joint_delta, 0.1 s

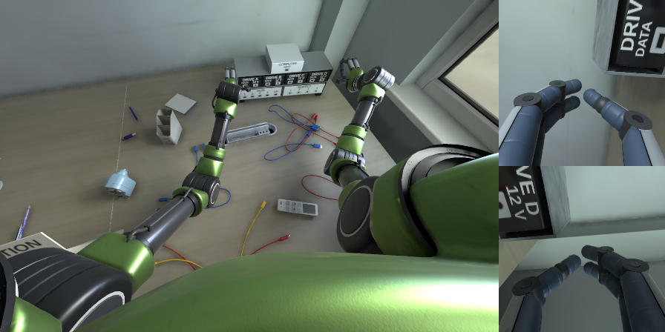R joints 38 40 77 26 -74 -32, 769 -608 931, 100 -8 -1, 1 1 100, 1, tips 0 -10 145, 12 8 146, -12 9 147. L joints -28 38 80 -16 -70 17, 818 -83 927, 99 -15 0, 0 2 -100, 2, tips 0 11 145, 12 -9 146, -12 -9 147. Torso joints 409. Base. Head -12 62. Camera 97 -16 1395, 46 -10 -88, -21 -98 0

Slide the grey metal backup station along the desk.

R498501491500508498501t500499499i500500500m500500500 L501502490500508502499t500501500i500500500m500499500 B500500500 E499500
